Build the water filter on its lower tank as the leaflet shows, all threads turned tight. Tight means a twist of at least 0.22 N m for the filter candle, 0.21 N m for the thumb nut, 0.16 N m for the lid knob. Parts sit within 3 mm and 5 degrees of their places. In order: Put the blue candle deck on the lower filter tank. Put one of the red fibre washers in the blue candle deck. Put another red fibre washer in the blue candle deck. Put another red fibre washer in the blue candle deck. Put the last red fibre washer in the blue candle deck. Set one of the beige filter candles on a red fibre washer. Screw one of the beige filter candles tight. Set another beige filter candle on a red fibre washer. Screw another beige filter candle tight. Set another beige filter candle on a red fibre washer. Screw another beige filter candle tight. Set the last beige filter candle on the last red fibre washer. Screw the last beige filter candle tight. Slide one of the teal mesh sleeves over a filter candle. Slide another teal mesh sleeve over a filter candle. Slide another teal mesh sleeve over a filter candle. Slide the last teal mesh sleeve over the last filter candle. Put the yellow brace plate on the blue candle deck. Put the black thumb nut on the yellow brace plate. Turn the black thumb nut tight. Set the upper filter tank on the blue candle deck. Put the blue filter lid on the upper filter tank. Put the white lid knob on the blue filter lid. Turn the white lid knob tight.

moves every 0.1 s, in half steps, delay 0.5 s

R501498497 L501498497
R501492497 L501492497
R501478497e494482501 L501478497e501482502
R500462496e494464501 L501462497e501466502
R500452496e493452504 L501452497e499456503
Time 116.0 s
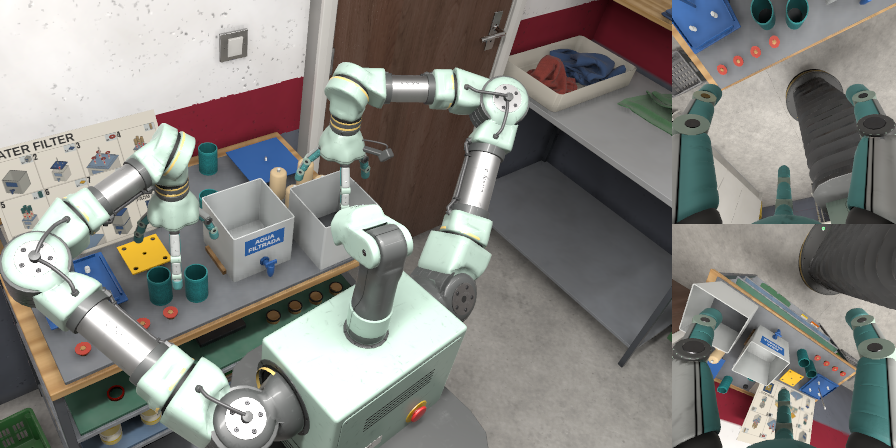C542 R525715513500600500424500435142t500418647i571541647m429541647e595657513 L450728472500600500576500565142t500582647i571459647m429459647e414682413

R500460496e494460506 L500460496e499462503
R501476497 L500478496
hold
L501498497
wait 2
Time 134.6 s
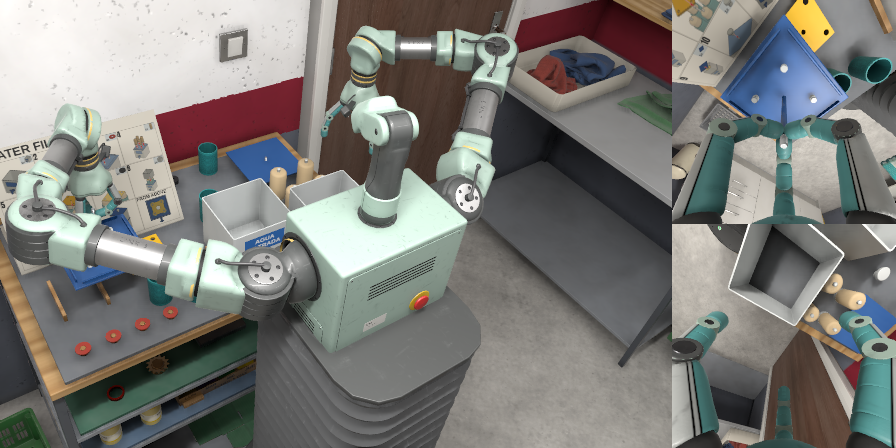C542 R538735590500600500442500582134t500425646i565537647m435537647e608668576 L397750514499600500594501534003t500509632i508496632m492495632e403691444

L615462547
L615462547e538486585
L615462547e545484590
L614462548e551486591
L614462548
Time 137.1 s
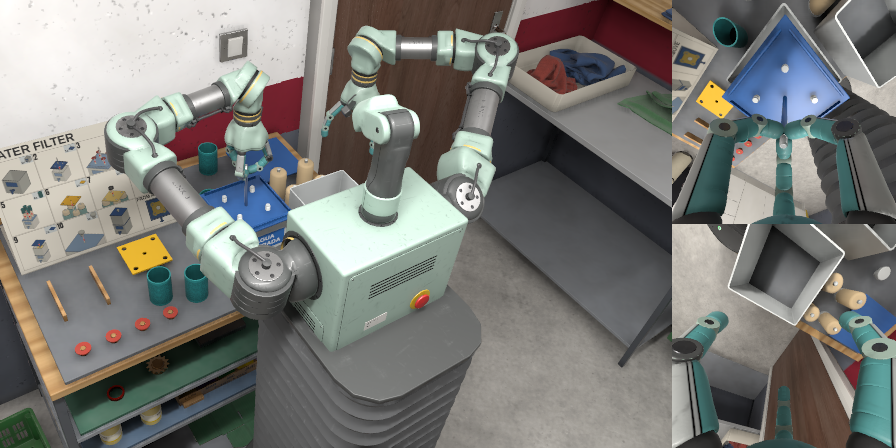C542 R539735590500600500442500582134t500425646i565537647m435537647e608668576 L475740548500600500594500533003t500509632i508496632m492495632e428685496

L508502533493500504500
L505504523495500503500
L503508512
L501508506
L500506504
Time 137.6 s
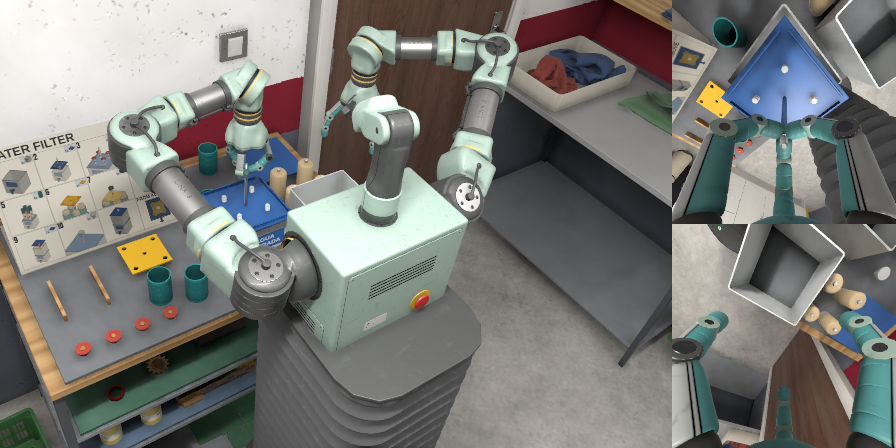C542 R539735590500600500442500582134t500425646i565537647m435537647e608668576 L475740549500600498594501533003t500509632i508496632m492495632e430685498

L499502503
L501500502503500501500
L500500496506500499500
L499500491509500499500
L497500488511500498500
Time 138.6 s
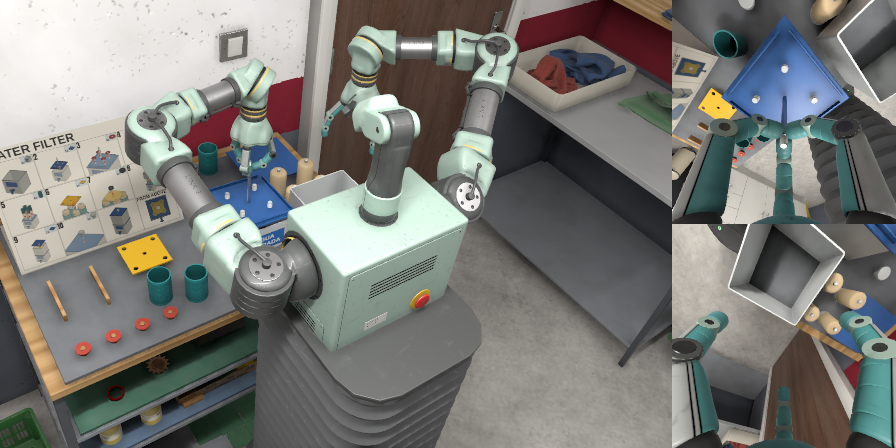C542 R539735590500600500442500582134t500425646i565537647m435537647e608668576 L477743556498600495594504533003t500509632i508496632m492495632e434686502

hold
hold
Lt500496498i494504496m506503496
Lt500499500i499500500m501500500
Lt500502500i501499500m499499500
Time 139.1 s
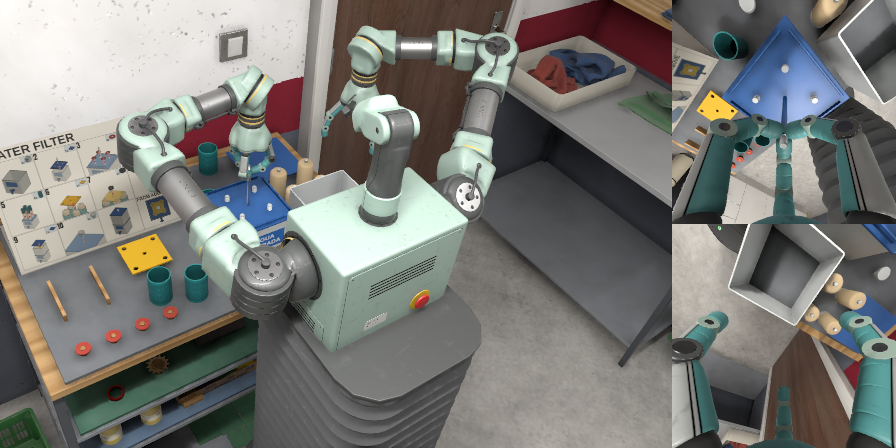C542 R539735590500600500442500582134t500425646i565537647m435537647e608668576 L476745555498600500594501533003t500509632i508496632m492495632e432688501

L500498496t500503500i502499500m498499500
Lt500504499i503498499m497498499
L500494496t500508499i507496499m493496499
L501466497t500507500i507496500m493496500
L496438493500502500500t500503501i503498500m497498501
L481440472500504500500t500508501i508495500m492496501
L461466447500506500500t500511501i510494500m490494501e457490453
L444510424499508498500
L435544416499510498500t500506500
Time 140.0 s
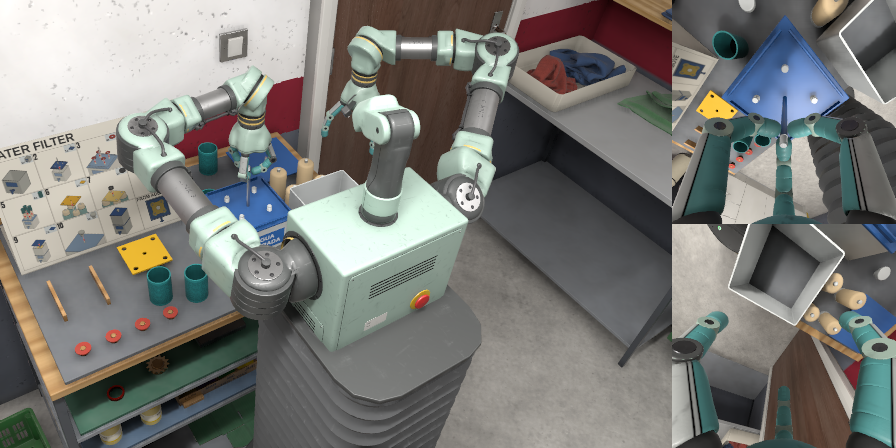C542 R539735590500600500442500582134t500425646i565537647m435537647e607668576 L476746555498600500594501533012t500515632i512493632m488493632e431688501

L432566412499510498500
L432572412500510500500
L434572411500510500500
L436572410500512500500
L434572411500512500500
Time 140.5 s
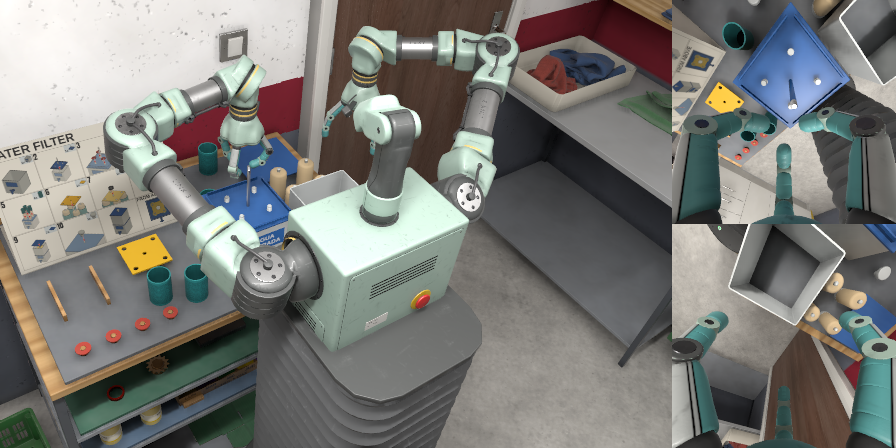C542 R539735590500600500442500582134t500425646i565537647m435537647e607668576 L472737549498600501595501531036t500526633i522487632m478487633e426684493

L434570411500510500500
L434570414497510499500
L435572413497510499500
L435572413500510500500
L435572413500510500500
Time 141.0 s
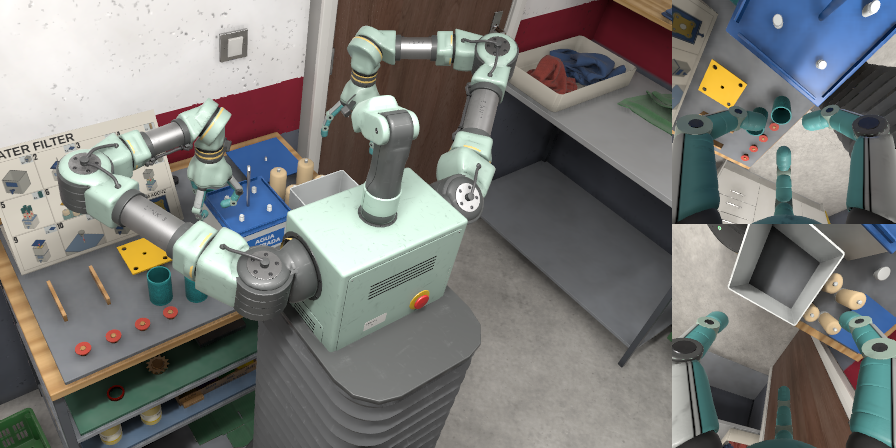C542 R539735590500600500442500582134t500425646i565537647m435537647e608668576 L455754528499600501598501522044t500530633i526485633m474485633e411694474

L434570411500510500500
L435570413500510500500
L437574416500510500500
L445578426500510500500
L461578447
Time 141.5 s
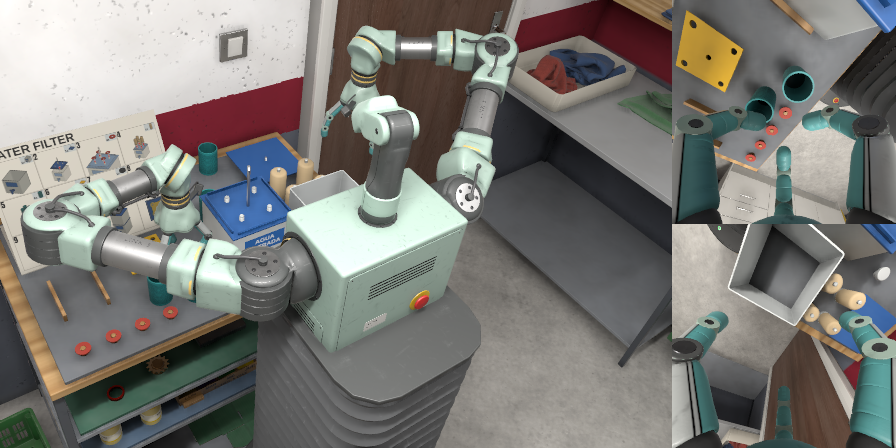C542 R538735590500600500442500582134t500425646i565537647m435537647e608668576 L441770509500600500599500514044t500530633i526485633m474485633e402703450

L477570467
L492546486
hold
hold
L502496499500502500500
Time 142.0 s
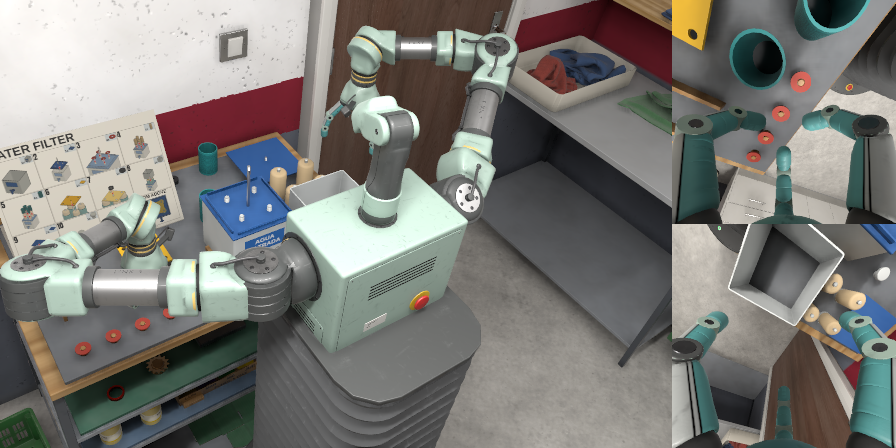C542 R538734590500600500442500582134t500425646i565537647m435537647e607668576 L426787490500600500600500506044t500530633i526485633m474485633e402710427

L502496499
hold
L502500499
L503516501
L504532502t500498500i498501500m502501500
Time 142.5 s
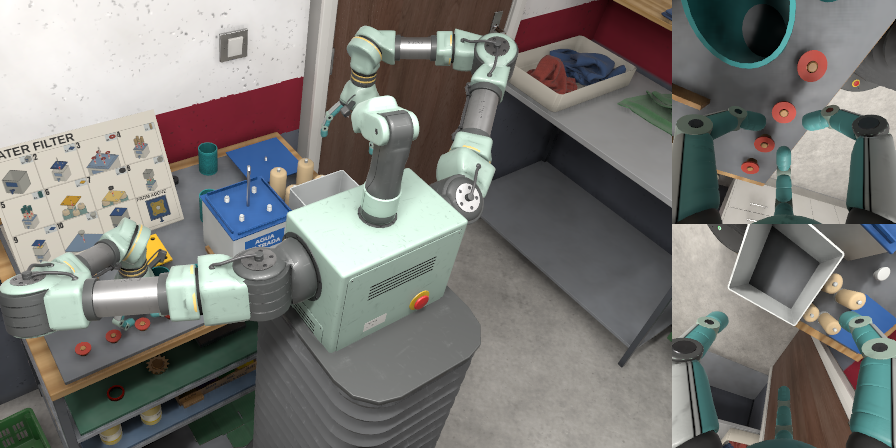C542 R538735590500600500442500582134t500425646i565537647m435537647e607668576 L423797486500600500600500505044t500530633i526485633m474485633e402714423

L504536502500498500500t500501500i498501499m503502499
L503532501t500496498i493504497m507504497
L502526499t500499500i499500500m500501500
L502524499t500495500i498501501m503502500
Lt500489501i492504502m508505501
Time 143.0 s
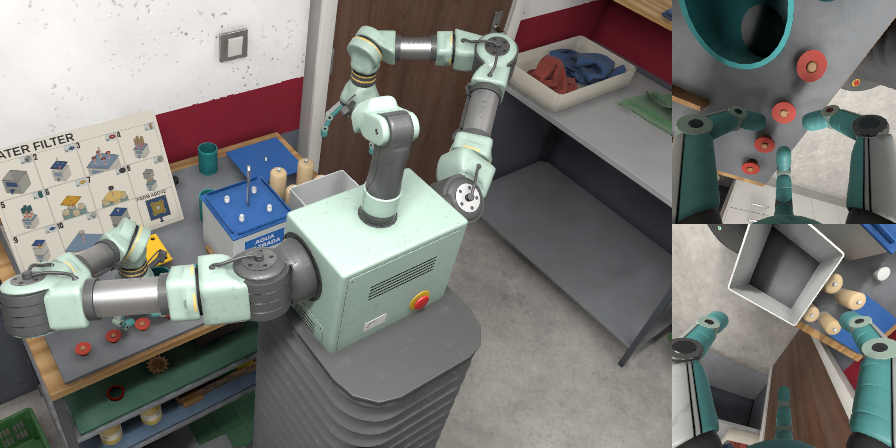C542 R538735590500600500442500582134t500425646i565537647m435537647e607668576 L423798486500600500600500504044t500530633i526485633m474485633e402714423

L501506497t500489500i491505500
Lt500500499i498501499m501501499
L501500497t500500497i497502496m504502496
L501502497500502500500t500499497
L502494499t500497499i495503498m505502498
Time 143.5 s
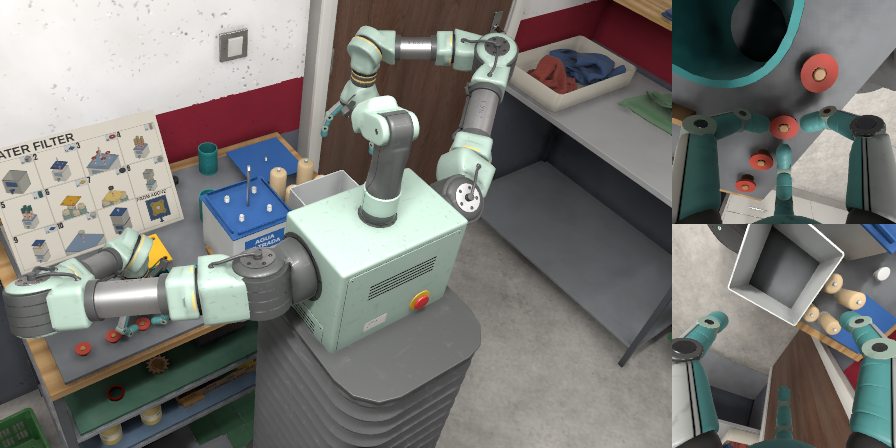C542 R538735590500600500442500582134t500425646i565537647m435537647e607668576 L423806487501600500600500505037t500527632i523487632m478487632e402718426

L503466501t500496499i495503498
L507432503i494503498m506503498
L518402515t500495497i493504496m507504496
L531390528500502500500
L549394545500506500500
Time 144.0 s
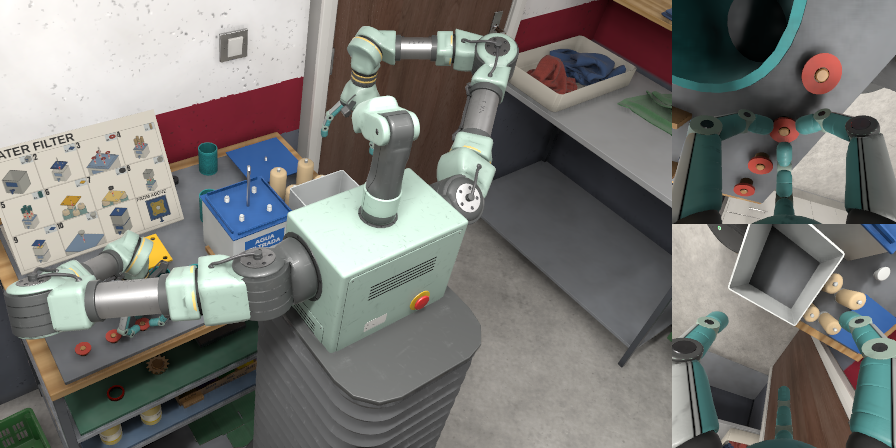C542 R538735590500600500442500582134t500425646i565537647m435537647e607668576 L423807487500600500600500505027t500523632i519489632m482490632e403719426

L563404560498506501500
L572414568498508501500
L575418574
L577422572500508500500
L577422572500508500500
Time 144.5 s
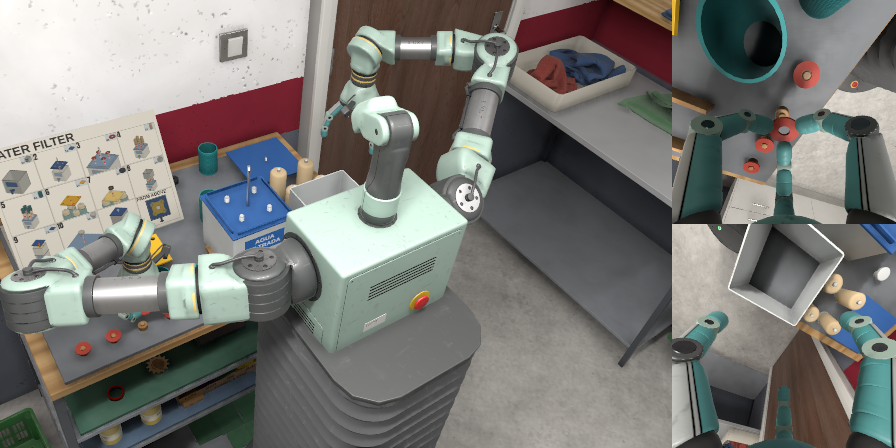C542 R538734590500600500442500582134t500425646i565537647m435537647e607668576 L426792489500600500600500504027t500522632i519489632m482490632e402713426

L577424572500508500500
L577422572500506500500
L577422572502506499500
L577422572502508499500
L577422572499508498500
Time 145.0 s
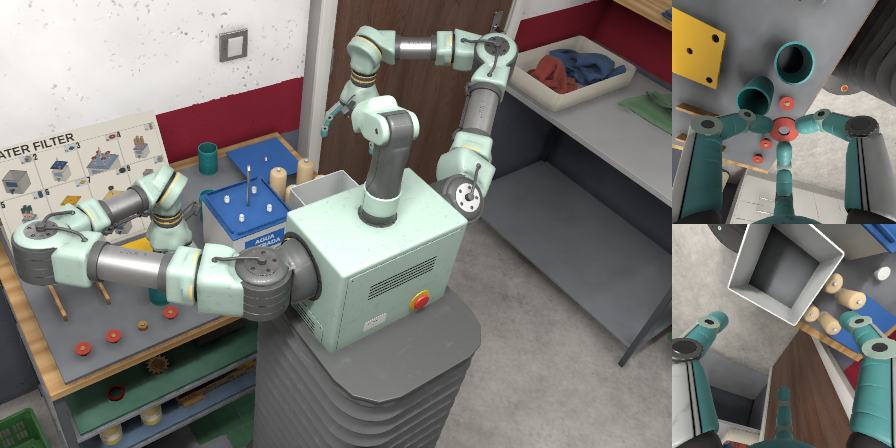C542 R538735590500600500442500582134t500425646i565537647m435537647e607668576 L441773504500600500600500498027t500522632i519489632m482490632e402705447

L577422572500508500500
L576422571500506500500
L574424572502506499500
L574424572502508499500
L577430572502508499500
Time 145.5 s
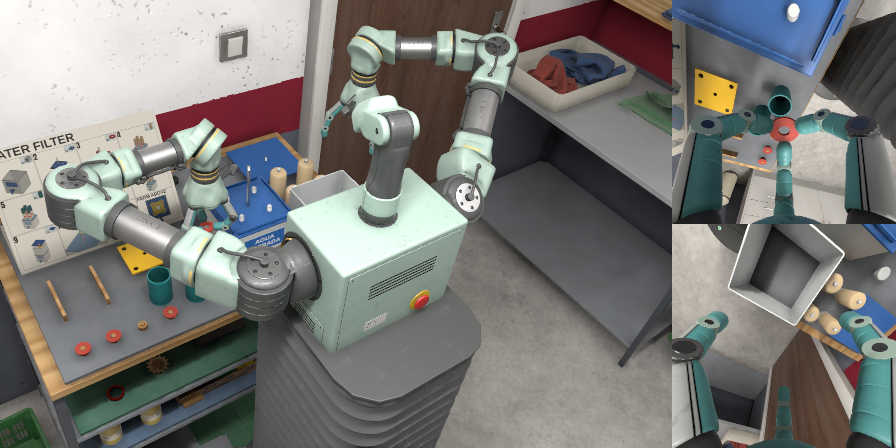C542 R538735590500600500442500582134t500425646i565537647m435537647e607668576 L458756521500600500600500493027t500522632i519489632m482490632e409695471

L578456574500508500500
L574492572500506500500
L555548551
L531592528502502499500
L509620506502502499500
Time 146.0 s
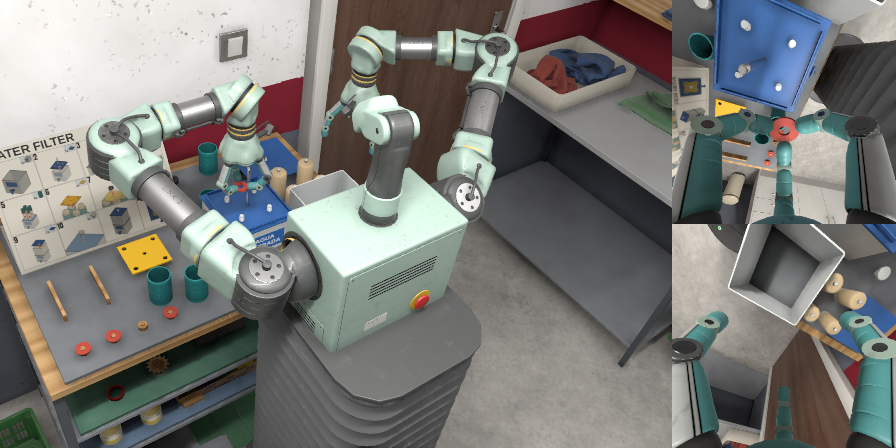C542 R539735590500600500442500582134t500425646i565537647m435537647e608668576 L475739538500600499599500487027t500522632i519489632m482490632e424683491

L501622497
L499606494e496584512
L501584495
L501550497
L501522497
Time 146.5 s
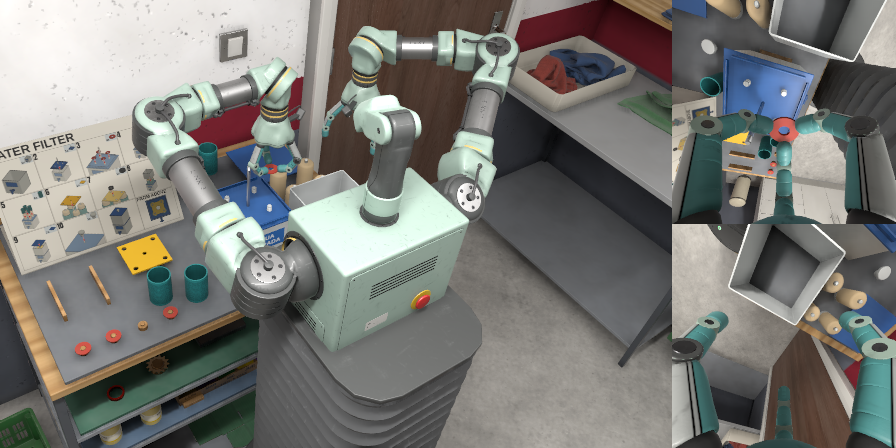C542 R539735591500600500442500582134t500425646i565537647m435537647e607668576 L489741553500600499599500483027t500522632i519489632m482490632e438683505

hold
hold
hold
L497500495
L494506494
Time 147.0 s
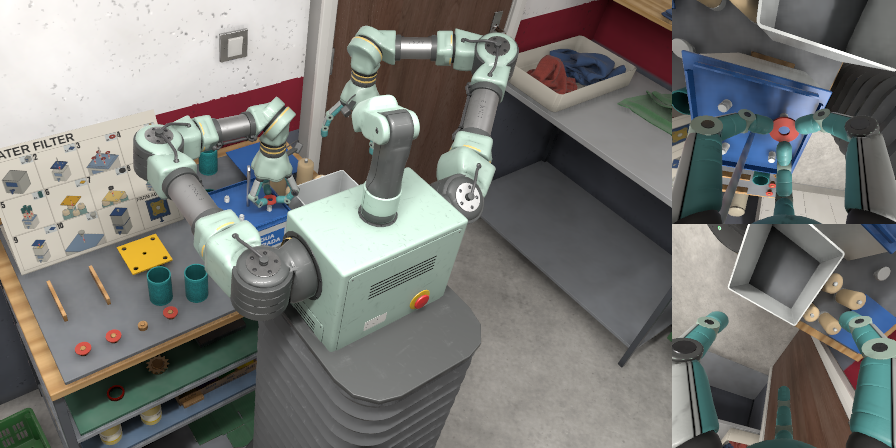C542 R539735590500600500442500582134t500425646i565537647m435537647e607668576 L490764553500600499598500482027t500522632i519489632m482490632e437699507

L496510493
L497510495
L500510496
L498510497
hold
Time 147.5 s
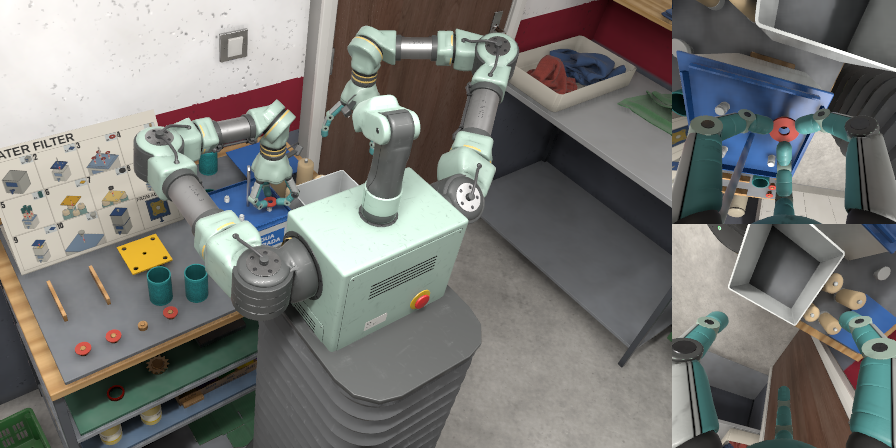C542 R539735590500600500442500582134t500425646i565537647m435537647e607668576 L490764553500600500598500482027t500522632i519489632m482490632e437699507

hold
hold
L500504496
L500508496
L500512496
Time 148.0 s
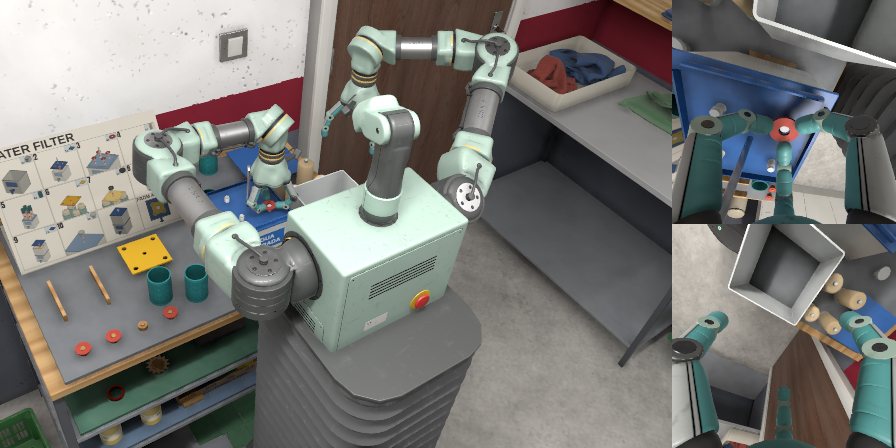C542 R539735590500600500442500582134t500425646i565537647m435537647e607668576 L489767552500600500598500482027t500522632i519489632m482490632e436701506

L501512497t500496498i494503497m505503497
Lt500499499i498501499m502501499
Lt500501500i501500500m499500500
Lt500502500i502499500m498499500
Lt500504500i504498500m497498500
Lt500507500i507496500m493495500
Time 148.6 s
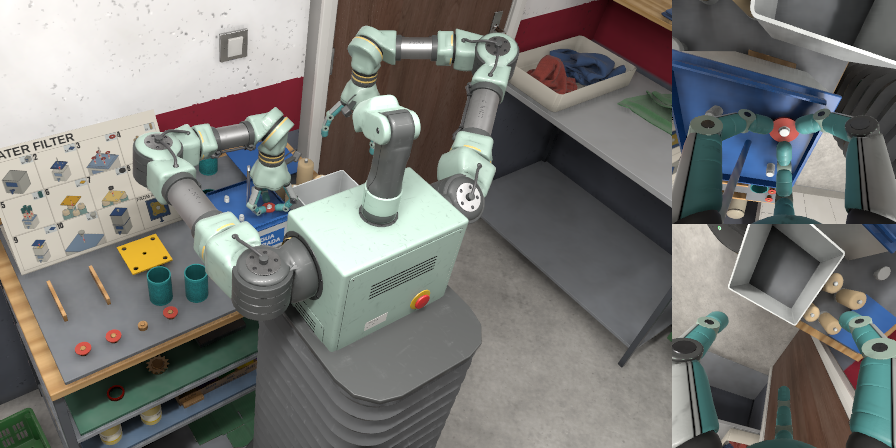C542 R539735590500600500442500582134t500425646i565537647m435537647e607668576 L489769552500600500598500482027t500522632i519489632m482490632e436703506

L501492497
L500468496m495497500
L498436497
L498404497
L500384496
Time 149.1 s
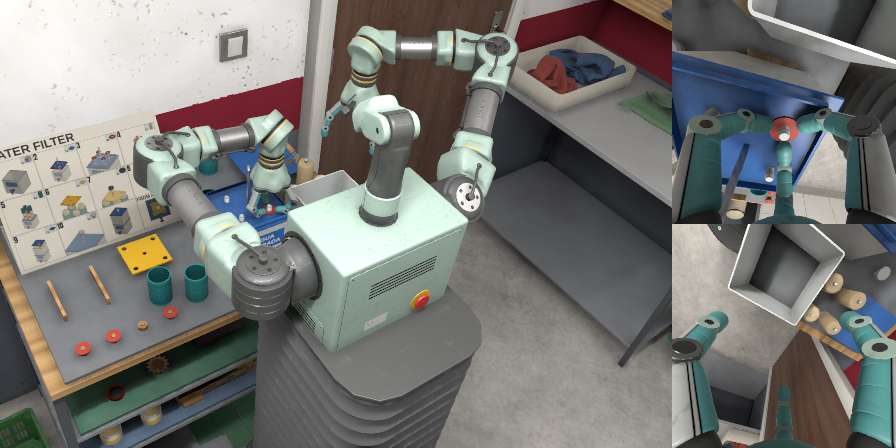C542 R539735590500600500442500582134t500425646i565537647m435537647e607668576 L489770552500600499598500482030t500524632i520489632m481489632e436703506

L500374496500502500500
L496374493
L478390476500506500500
L461416456500510500500e468452456
L442468435500516500500
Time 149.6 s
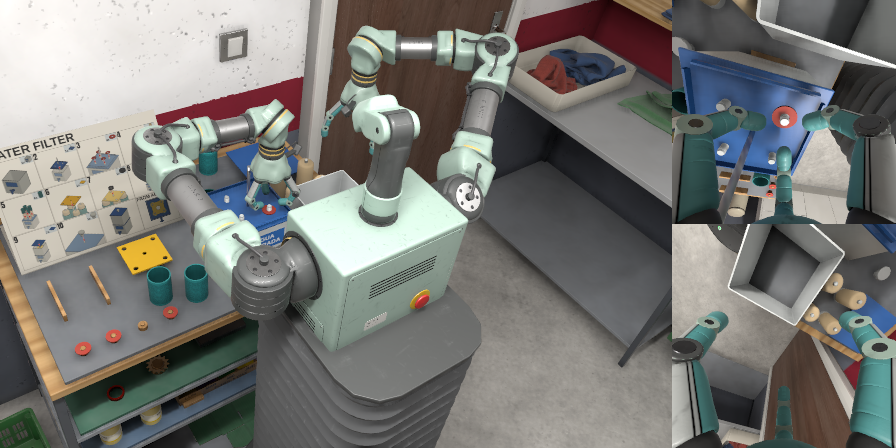C542 R539735590500600500442500582134t500425646i565537647m435537647e607668576 L489761552500600500598500482044t500530632i526485632m474485632e436697506

L433520424500518500500
L428556420500518500500
L430570421500518500500
L432574422498518501500
L434574423497518499500
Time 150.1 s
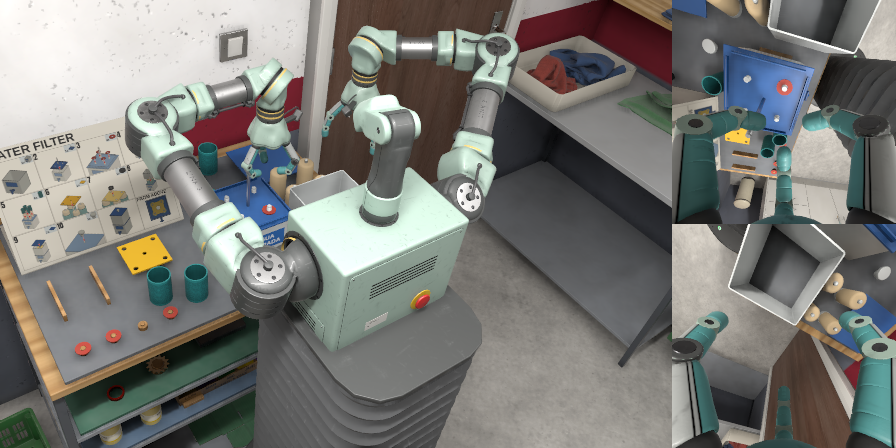C542 R539735590500600500442500582134t500425646i565537647m435537647e607668576 L486736549500600500598500479044t500530632i526485632m474485632e435679500

L433574424500518500500
L433574424500518500500
L432574422500518500500
L433574424500518500500
L433574424500518500500
